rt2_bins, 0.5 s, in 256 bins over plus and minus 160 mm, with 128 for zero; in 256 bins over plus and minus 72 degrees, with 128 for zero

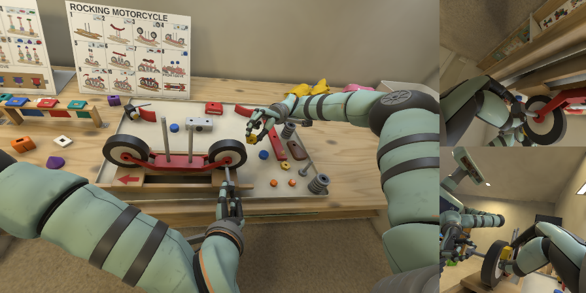R 504 -296 126, -49 72 -49, 26 65 71, 12, tips 13 22 105, 13 56 105, 6 38 53. L 402 -185 91, 93 -37 5, 20 59 78, 10, tips 13 -23 104, 14 -54 105, 5 -38 53. Base. Head -25 31. Camera 237 -40 453, 58 -36 -73, -39 -91 13

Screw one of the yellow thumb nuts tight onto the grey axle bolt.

0 116 133 129 128 127 129 255 127 128 128 128 128 128 128 128 128 128 128 128 128 128 128 255 128 128 128 128 128 128 128 128 128 128 128 128 128 128
